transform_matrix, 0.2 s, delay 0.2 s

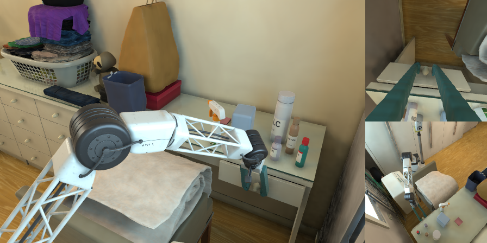R 1177 -140 45, 46 18 -87, -37 93 0, 52. Camera 319 -671 957, 54 67 -51, 77 -63 0
matrix: -0.808 -0.366 0.461 1.177 -0.318 0.930 0.183 -0.140 -0.496 0.001 -0.868 0.045; gripper: 0.052

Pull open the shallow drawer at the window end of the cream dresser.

matrix: -0.807 -0.366 0.463 1.180 -0.318 0.931 0.182 -0.138 -0.498 0.000 -0.867 0.040; gripper: 0.007
